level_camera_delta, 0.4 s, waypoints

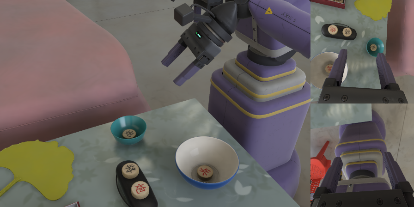R 128 328 779, 0 100 0, -42 0 91, 68. L 33 309 520, -68 72 -11, -38 -23 89, 48. Camera 599, -1 60 80, 100 2 0

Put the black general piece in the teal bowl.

R500500500500500500500 L438644468467498512500
